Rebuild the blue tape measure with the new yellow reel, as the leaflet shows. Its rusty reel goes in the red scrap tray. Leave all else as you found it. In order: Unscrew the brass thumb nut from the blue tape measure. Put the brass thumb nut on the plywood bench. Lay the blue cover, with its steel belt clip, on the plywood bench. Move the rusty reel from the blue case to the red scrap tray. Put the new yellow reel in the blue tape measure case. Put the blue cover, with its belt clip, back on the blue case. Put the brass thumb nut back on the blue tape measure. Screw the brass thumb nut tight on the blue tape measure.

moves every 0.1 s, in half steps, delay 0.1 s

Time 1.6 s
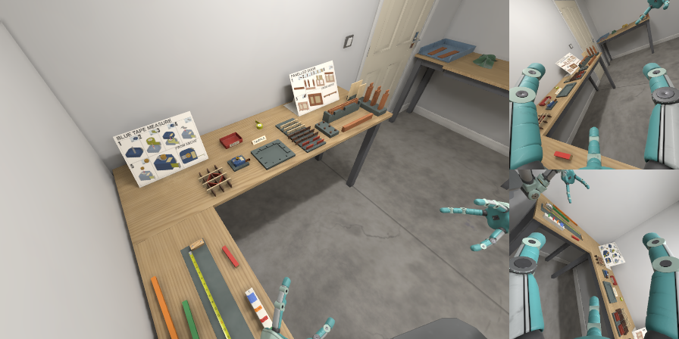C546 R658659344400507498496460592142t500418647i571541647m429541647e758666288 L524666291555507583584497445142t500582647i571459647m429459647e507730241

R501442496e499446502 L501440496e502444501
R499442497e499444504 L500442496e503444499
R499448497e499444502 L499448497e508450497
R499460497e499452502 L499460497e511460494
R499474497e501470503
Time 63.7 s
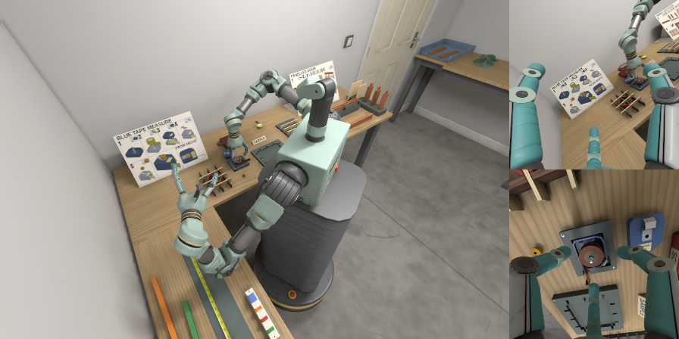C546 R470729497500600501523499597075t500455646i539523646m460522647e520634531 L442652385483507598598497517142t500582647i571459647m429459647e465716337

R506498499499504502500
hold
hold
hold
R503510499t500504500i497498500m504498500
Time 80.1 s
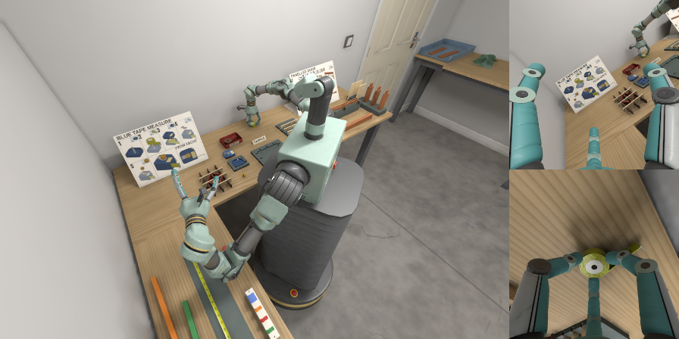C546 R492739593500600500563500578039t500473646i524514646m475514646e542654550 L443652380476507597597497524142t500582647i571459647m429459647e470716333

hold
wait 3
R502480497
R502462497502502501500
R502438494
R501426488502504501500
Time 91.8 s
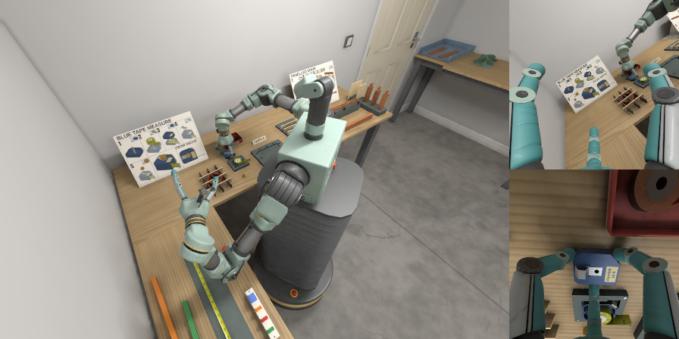C546 R453741518500600500600500507061t500462647i533519647m466520646e516655536 L443652379476507597597497524142t500582647i571459647m429459647e470716333

hold
hold
R503482500i483490495
R503466500
R504442498499500502500
R508430493
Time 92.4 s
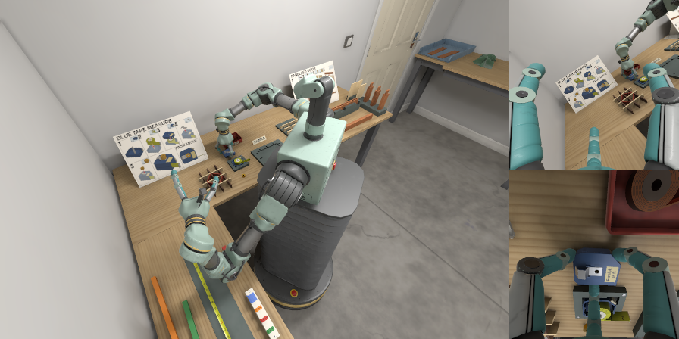C546 R453738518500600500600500507060t500463646i533519646m466519646e516653536 L443652379476507597597497524142t500582647i571459647m429459647e470716333

R520430480
R535444461
R547464445
R554480436
R559490429
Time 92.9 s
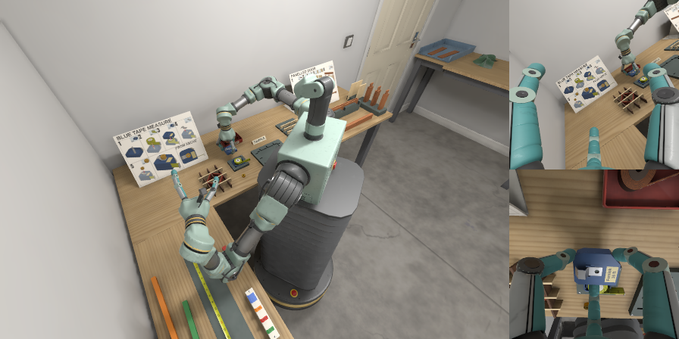C546 R458727512500600500600500507060t500463646i533519646m466519646e519646538 L443652379476507597597497524142t500582647i571459647m429459647e470716333

R562494426
R555500434
R545504448
R530514467
R518520483
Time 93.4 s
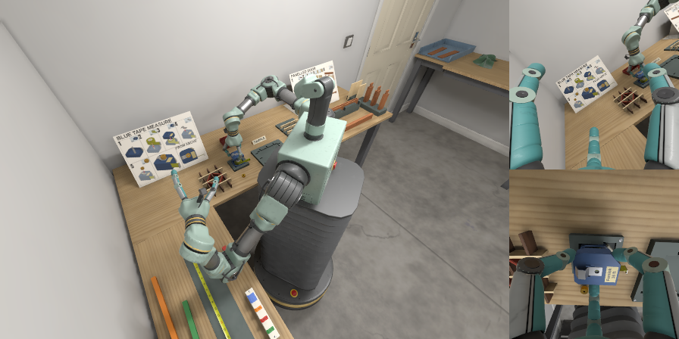C546 R468728498499600500600500507060t500463646i533519646m466519646e521646540 L443652379476507597597497524142t500582647i571459647m429459647e470716333

R508524493
R504522498
R502514501
hold
R503502500
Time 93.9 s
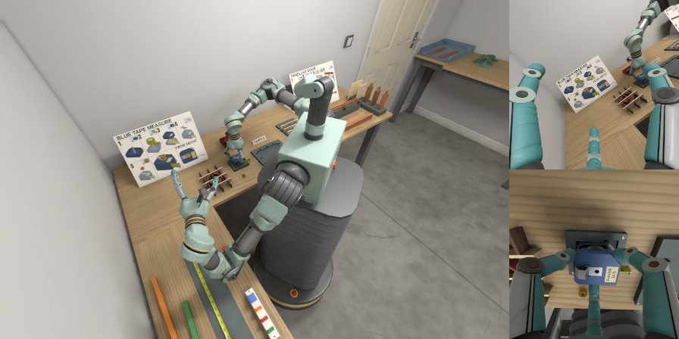C546 R469732497500600500600500507060t500463646i533519646m466519646e520648539 L443652379476507597597497524142t500582647i571459647m429459647e470716333

hold
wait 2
R503498500500498500500
R501498498500496500500
R501502498
R500504500500496500500
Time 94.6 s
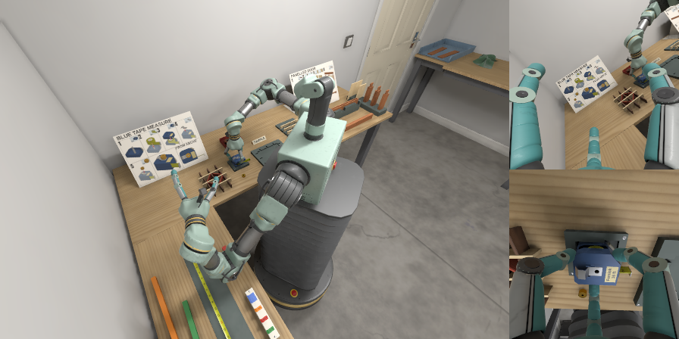C546 R469732497500600500600500508060t500463646i533519646m466519646e520649539 L443652379476507597597497524142t500582647i571459647m429459647e470716333

R502508501
R502508501i483491495
R503510500
R503510500
R503512500
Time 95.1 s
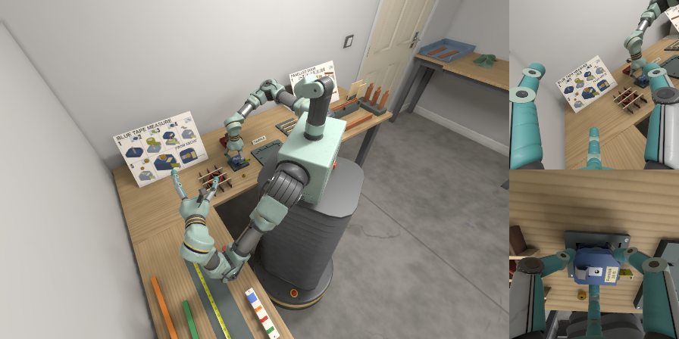C546 R469734497500600500600500510060t500463646i533519646m466519646e520650539 L443652379476507597597497524142t500582647i571459647m429459647e470716333

R503510500
hold
hold
hold
hold
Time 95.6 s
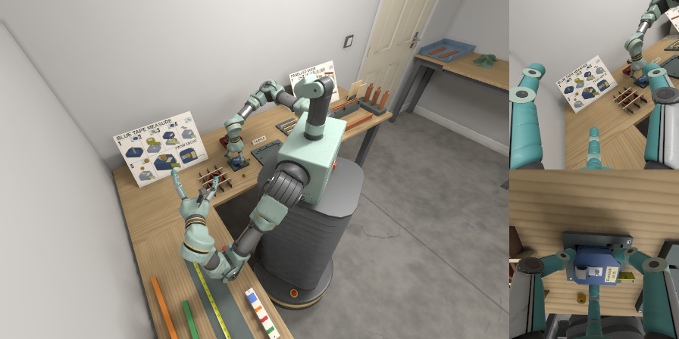C546 R469736497500600500600500510060t500463646i533519646m466519646e519651539 L443652379476507597597497524142t500582647i571459647m429459647e470716333

Rt500506499i491495498m509495498
Rt500501500i499500500m501500500
Rt500499500i501501500m499501500
Rt500497500i502501500m498501500
Rt500496500i503502500m497502500
Rt500494500i505503500m495503500
Rm496502500
Ri503501500m498501500
hold
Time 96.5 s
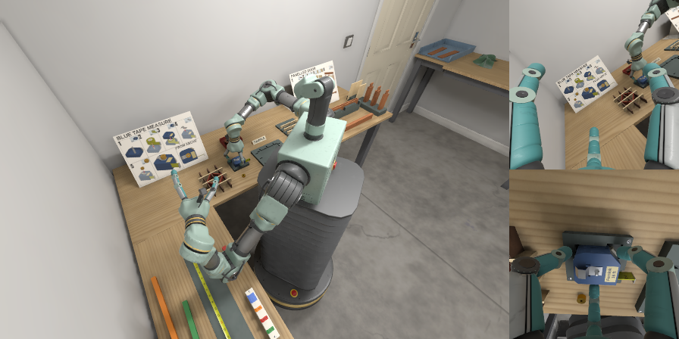C546 R469736497500600500600500510074t500455647i539523647m461523646e519651539 L443652379476507597597497524142t500582647i571459647m429459647e470716333

hold
R503492502
R503478502
R505462496500496500500
R508454483500488500500
R514456468500476500500
R519470452500464500500
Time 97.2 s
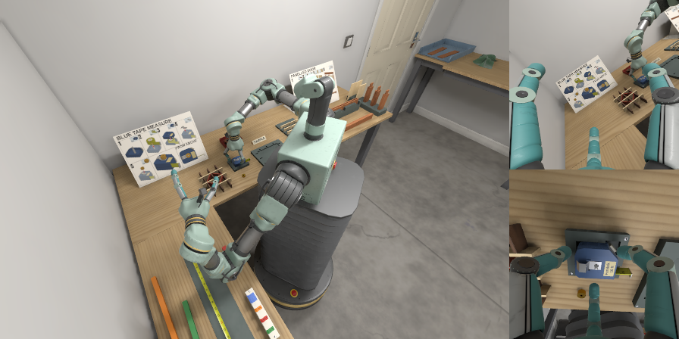C546 R469732497500600500599500512074t500455647i539522647m461523646e520648539 L443652379476507597597497524142t500582647i571459647m429459647e470716333

R525482438500450500500
R531492423500438500500
R533496417500430500500e457486464
R535498418500432500500e458486466
R532500426500438500500e458490463
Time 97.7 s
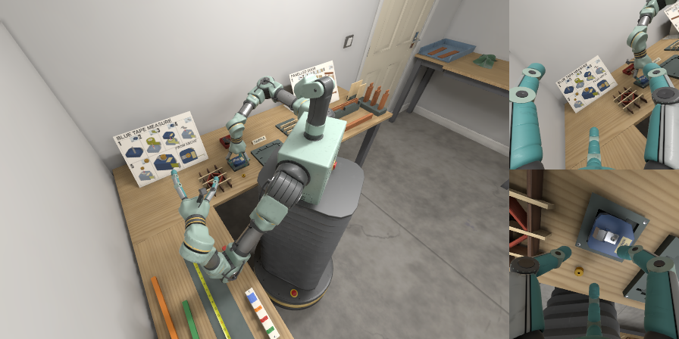C546 R474728484500600500589500545075t500455647i539522647m461523646e515644535 L443652379476507597597497524142t500582647i571459647m429459647e470716333

R530504435500446500500e463496466
R523512450498458499500e469504471
R517522468498474499500
R511524483498486499500
hold
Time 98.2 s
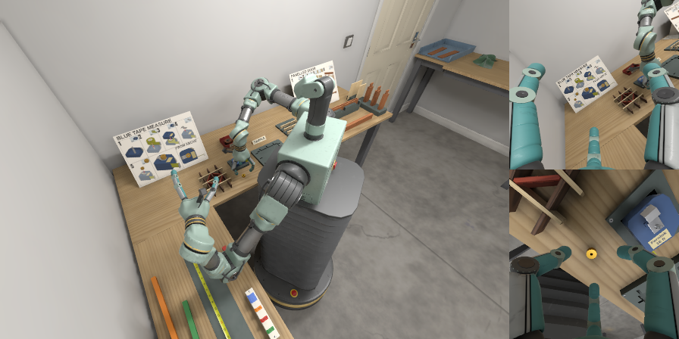C546 R479731471500600500567499574075t500455647i539522647m461523646e507644529 L443652379476507597597497524142t500582647i571459647m429459647e470716334

hold
hold
hold
R502508501t500504500i496498500m503498500
R502520501t500512500i489494500m510494500
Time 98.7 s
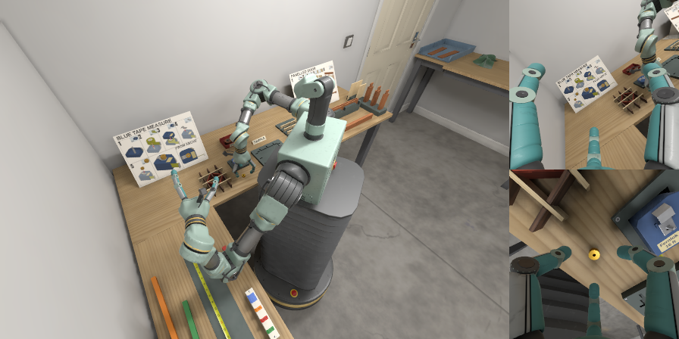C546 R479732470501600500566500575074t500455647i539522647m461523646e507645528 L443652379476507597597497524142t500582647i571459647m429459647e470716334

R502528501500500503500t500512500m510494500
R502530501t500512500i489494500m510494500
R502526501t500513500i489494500m510494500
R502524501t500505500i491495500m510494500
R503520500t500506500i495497500m504498500
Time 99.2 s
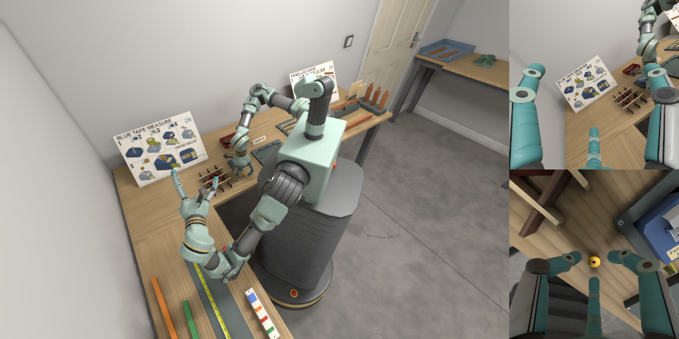C546 R479738471500600500566500575041t500473647i525514647m474515647e507649528 L443652379476507597597497524142t500582647i571459647m429459647e470716334

R503518500i497498500m504498500
R503512500500500500500t500505498i496497498m504498498
Rt500501500i499499500m502499500
Rm501499500
Rt500499501
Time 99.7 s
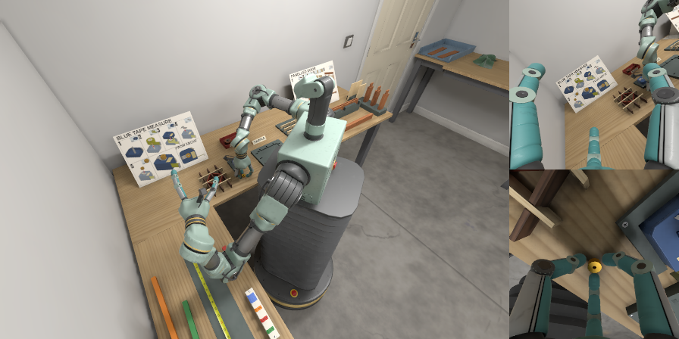C546 R479741470500600500566500575029t500477646i520511646m480512646e506651527 L443652379476507597597497524142t500582647i571459647m429459647e470716333

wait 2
Rt500505500i495498500m504498500
hold
Rt500505500i495497500m504498500
Rt500505500i495497500m504498500
Rt500505500i495497500m504498500
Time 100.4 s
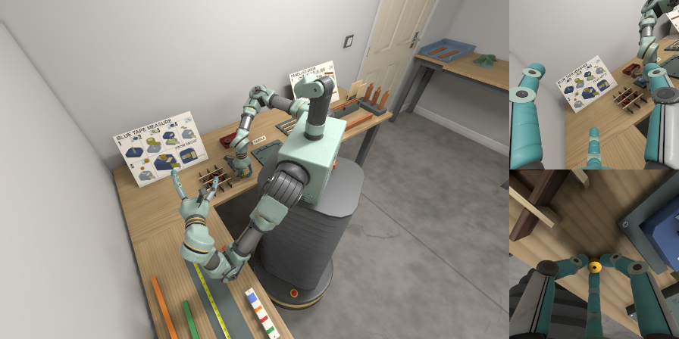C546 R479741470500600500566500575021t500482647i516509647m483510646e506652527 L443652379476507597597497524142t500582647i571459647m429459647e470716333

Rt500505500i495497500m504498500
Rt500503498i496498497m503498498
Rt500506496i492495494m508495495
Rt500509495i487492492m513493493
Rt500510495
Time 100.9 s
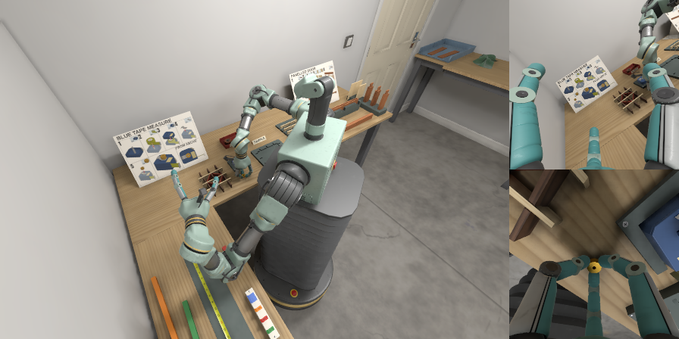C546 R479741470500600500566500575016t500485646i513508646m485508646e506651527 L443652379476507597597497524142t500582647i571459647m429459647e470716334

Ri488493494
hold
Rt500509496
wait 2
R502480501
R503460502
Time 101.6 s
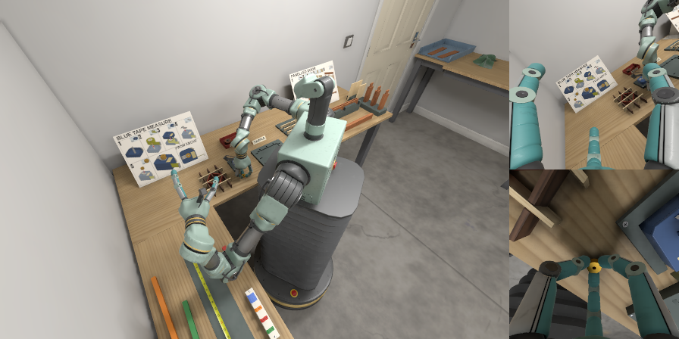C546 R479741470500600500566500575015t500485646i513508646m485508646e506652527 L443652379476507597597497524142t500582647i571459647m429459647e470716334

R500436507500496500500
R498424516500488500500
R490432536500470500500
R485448559500452500500
R477470583500434500500
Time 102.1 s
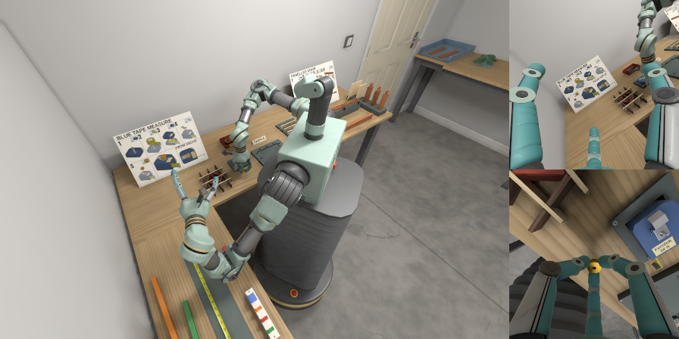C546 R478731473500600500561500579015t500485646i513508646m485508646e508643529 L443652379476507597597497524142t500582647i571459647m429459647e470716334

R473484595500422500500
R470492598500420500500
R472498592500424500500
R480502573500440500500
R487508550500458500500
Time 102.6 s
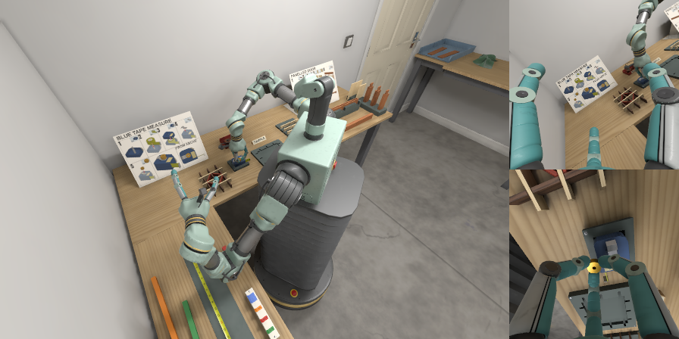C546 R472727490500600500517500599015t500485646i513508646m485508646e516636535 L443652379476507597597497524142t500582647i571459647m429459647e470716334

R495508526500476500500i489492494
hold
hold
hold
hold
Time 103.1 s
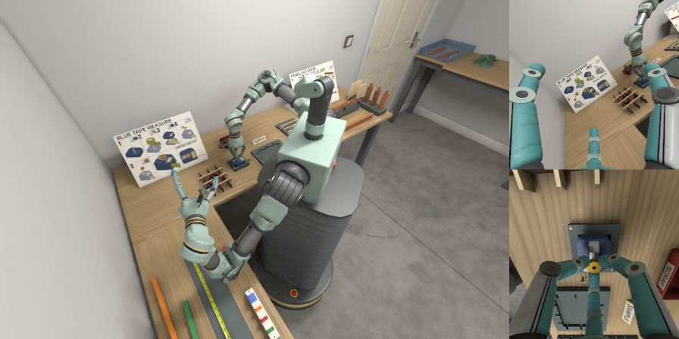C546 R470729496500600500498500600015t500485646i513507646m486508646e518636537 L443652379476507597597497524142t500582647i571459647m429459647e470716333

R503500502
R502502501
R502504501
R503506500
R503506500
R504506501
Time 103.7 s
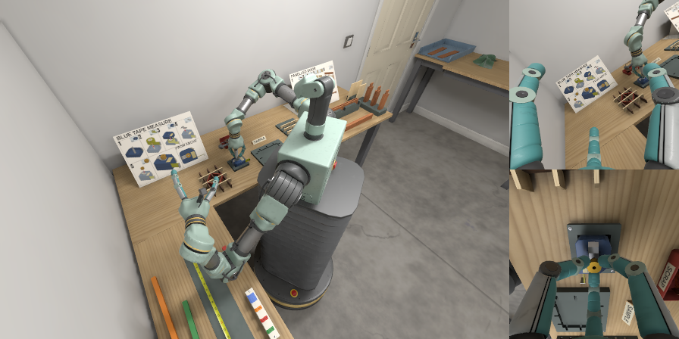C546 R470729497500600500498500600015t500485646i514507646m486508646e518636537 L443652379476507597597497524142t500582647i571459647m429459647e470716333

R503506500
R503506500
hold
hold
R503500502
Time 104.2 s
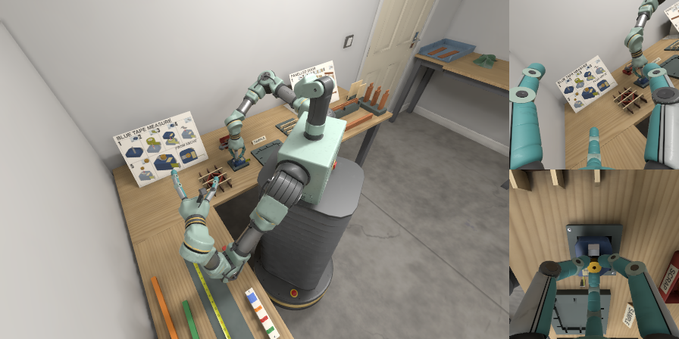C546 R470731497500600500498500600015t500485646i514507646m486508646e517638536 L443652379476507597597497524142t500582647i571459647m429459647e470716333

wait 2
Rt500505498i494497497m506497497
Rt500501500i499500500m500500501
Rt500499500i501501500m499501500
R502500501t500497500i502501500m498501500
Rm498501499
Ri502501500
Rm499500500
R503496500
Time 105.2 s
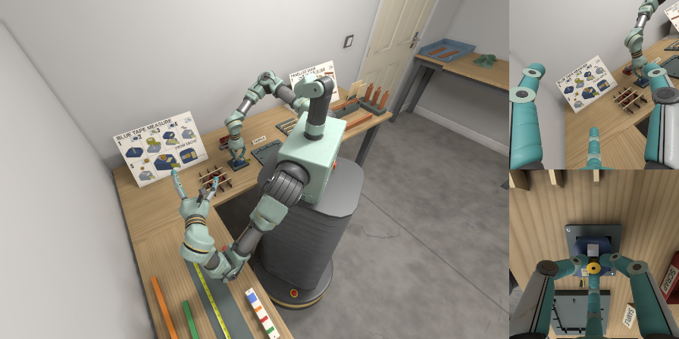C546 R470732497500600500498500600022t500481647i517509647m483510646e517638536 L443652379476507597597497524142t500582647i571459647m429459647e470716334

Rt500499500i501501500
hold
R503496500m500501501
R502492501
R502486501500490500500
R503482500500474500500
R503482500500446500500
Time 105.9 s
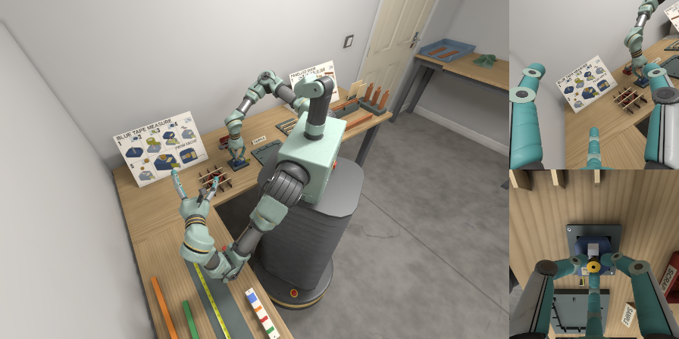C546 R470730497500600500495500600024t500480647i518510647m483510647e517637536 L443652379476507597597497524142t500582647i571459647m429459647e470716333

R503486500500410500500
R503490500499382502500
R503494500499366502500
R504498501500360500500
R503498500500358500500
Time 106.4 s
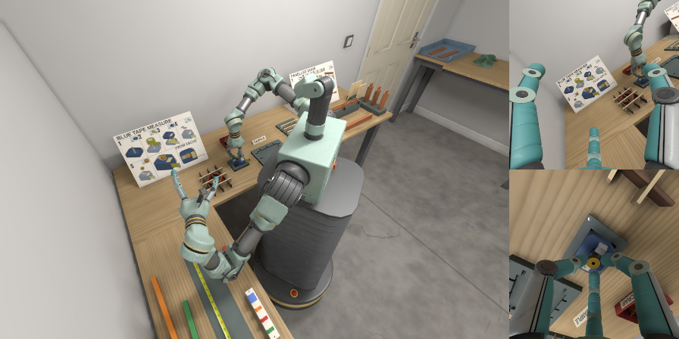C546 R470728497500600500433500574024t500480647i518510647m483510647e517633536 L443652379476507597597497524142t500582647i571459647m429459647e470716333

R502500501500358500500
R502500501500356500500
R504500501500380500500
R503498500500422500500
hold
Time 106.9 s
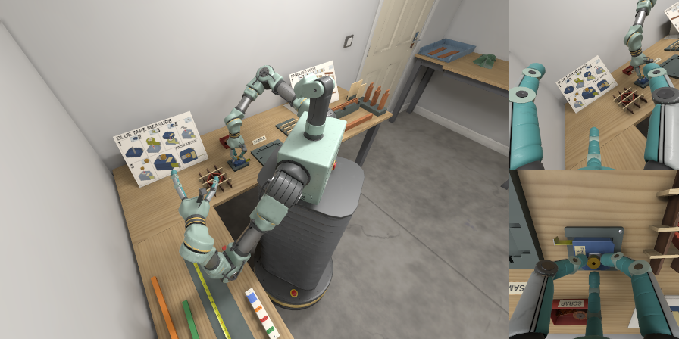C546 R470729497500600500400500490024t500480647i518510647m483510647e515630534 L443652379476507597597497524142t500582647i571459647m429459647e470716333

hold
hold
hold
R503500502t500504500i496498500m504497500
Rt500505500i495498500m505497500
R504502501499500502500t500505500i495498500
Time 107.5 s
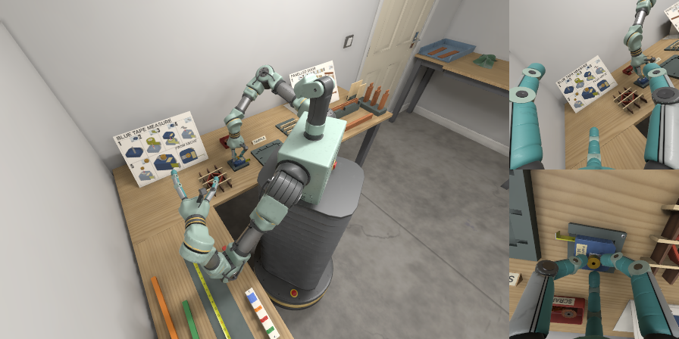C546 R470729497501600500402501481021t500482647i516509647m484509647e515630533 L443652379476507597597497524142t500582647i571459647m429459647e470716333

R503502500499508502500t500504498i495497497m506496497
R503502500499546502500t500505497i493496496m508495496e497502498
R503502500500592500500t500506497i493495496
R503502500500626500500i494497498
R504502501500644500500
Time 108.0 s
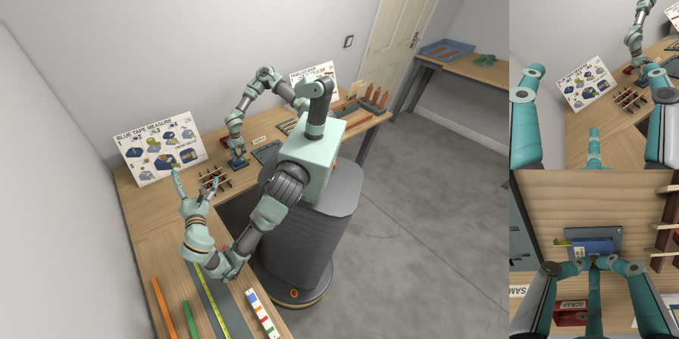C546 R470729497500600500400500509008t500488644i511505645m490506646e515630533 L443652379476507597597497524142t500582647i571459647m429459647e470716333

R504504501500650500500i494498498m506496497
R504504501500652500500t500504499i493497497m507496496
R504504501500652500500t500505498i492497496m508495495
R503504500500652500500i491496496m510494495
R503504500500652500500t500506497i490495495m511494494
